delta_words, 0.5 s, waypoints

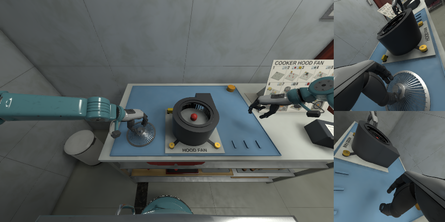R 447 427 355, 0 100 0, -78 0 62, 20, tips 15 22 124, 15 71 125, 6 43 74. L -136 461 302, 0 100 0, -71 0 -70, 35, tips 15 -22 124, 24 -72 125, 7 -72 125. Base. Head 0 49. Camera 1333, 0 75 66, 100 0 0

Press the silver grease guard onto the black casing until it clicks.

R down 1 tipaway 0 close 1t500500500i500500500m500500500 L down 10 away 1 close 2t500498500i500501500m500502500 B500500500 E499501
